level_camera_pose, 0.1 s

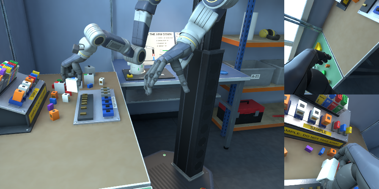R -295 335 872, 0 100 -1, -96 0 27, 30, tips 16 16 125, 13 78 125, 6 44 66, -10 40 58, -21 40 53. L 82 241 585, 7 92 -38, 98 0 18, 96, tips 15 12 123, 21 -106 124, 4 -106 125, -13 -107 122, -28 -104 102. Base. Camera 1244, 1 40 91, 100 -3 0
R426584468500600499404500527030t500500500i500500500m500500500r500500500l500500500 L521560396507592462598500518096t500500500i500500500m500500500r500500500l500500500 B500500500

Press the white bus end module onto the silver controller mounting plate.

R430584473500600499401500511015t504538489i506462488m500500498r500501499l500500499
